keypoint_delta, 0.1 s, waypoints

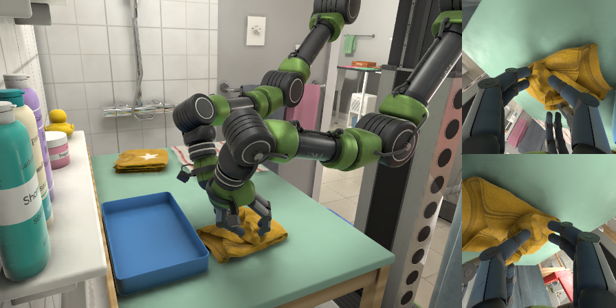R 11 380 681, 44 88 19, 15 -28 95, 27, tips 0 -23 146, 12 22 147, -12 22 147. L 51 379 588, 38 88 28, -93 35 13, 28, tips 0 23 145, 12 -22 146, -12 -22 146. Base. Camera 1238, 1 34 94, 100 -3 0

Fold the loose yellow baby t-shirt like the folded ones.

R496495501481506492481514485t500500500i500500500m500499500 L499497500484505489478515491t500500500i500500500m500500500 B500500500
